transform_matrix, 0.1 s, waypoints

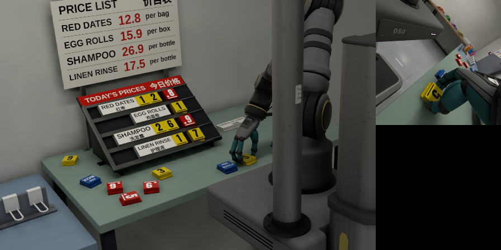R 335 -60 16, 0 -1 -100, -10 99 -1, 36, tips 13 15 104, 18 63 105, 3 64 105. Base. Camera -640 706 574, 81 -48 -34, -53 -84 -7
matrix: -0.995 -0.100 0.000 0.335 -0.100 0.995 -0.005 -0.060 0.001 -0.005 -1.000 0.016; gripper: 0.036; thumb: 0.013 0.015 0.104; index: 0.018 0.063 0.105; middle: 0.003 0.064 0.105
base: 0.000 0.000 0.000

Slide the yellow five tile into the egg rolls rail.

matrix: -0.959 -0.054 0.279 0.443 -0.056 0.998 -0.001 -0.063 -0.278 -0.017 -0.960 0.106; gripper: 0.021; thumb: 0.014 0.029 0.102; index: 0.018 0.052 0.103; middle: 0.003 0.058 0.104
